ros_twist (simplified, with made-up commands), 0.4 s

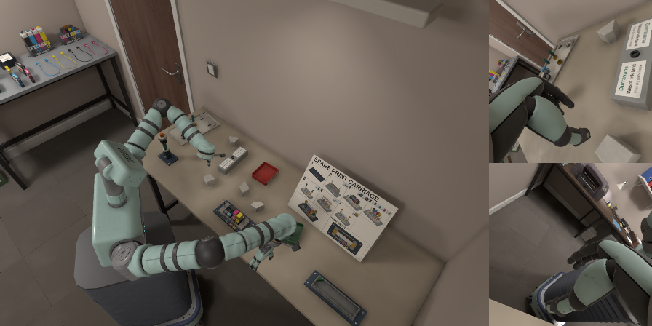R 522 -309 181, 0 1 -100, -96 -30 0, 63, tips 13 2 105, 18 77 106, 3 77 105. L 436 320 119, -1 -1 -100, 0 -100 1, 24, tips 13 -14 104, 13 -64 105, 5 -36 62. Base. Camera 330 -782 1314, 18 65 -74, 96 -28 -1

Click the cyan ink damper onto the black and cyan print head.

right_twist: {linear: {x: 0.000, y: 0.001, z: 0.000}, angular: {x: 0.00, y: 0.00, z: 0.00}}
right_gripper: {position: 0.063}
right_thumb: {thumb_x: 0.000, thumb_y: 0.000, thumb_z: 0.000}
right_index: {index_x: 0.000, index_y: 0.000, index_z: 0.000}
right_middle: {middle_x: 0.000, middle_y: 0.000, middle_z: 0.000}
left_twist: {linear: {x: -0.055, y: 0.260, z: 0.000}, angular: {x: -0.01, y: 0.00, z: 0.82}}
left_gripper: {position: 0.024}
left_thumb: {thumb_x: 0.000, thumb_y: 0.000, thumb_z: 0.000}
left_index: {index_x: 0.000, index_y: 0.000, index_z: 0.000}
left_middle: {middle_x: 0.000, middle_y: 0.000, middle_z: 0.000}
cmd_vel: {linear: {x: 0.000, y: 0.000}, angular: {z: 0.000}}
